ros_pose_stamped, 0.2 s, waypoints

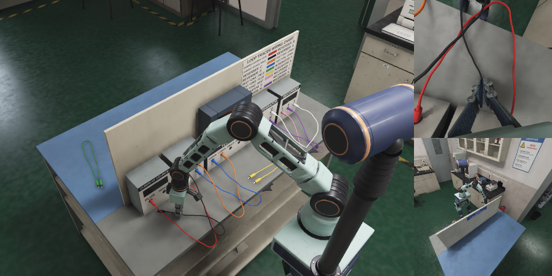R 499 244 847, 6 4 -100, -55 84 0, 3. Base. Camera -182 735 2096, 52 -49 -70, -69 -72 0
pose: {position: {x: 0.4988, y: 0.2441, z: 0.8469}, orientation: {x: -0.287, y: 0.957, z: 0.012, w: 0.037}}
gripper: {position: 0.0031}
base: {forward: 0.0000, left: 0.0000, turn_left: 0.000}

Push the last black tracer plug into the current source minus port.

pose: {position: {x: 0.4770, y: 0.2346, z: 0.8502}, orientation: {x: -0.256, y: 0.966, z: 0.010, w: 0.032}}
gripper: {position: 0.0003}
base: {forward: -0.0002, left: 0.0001, turn_left: 0.000}
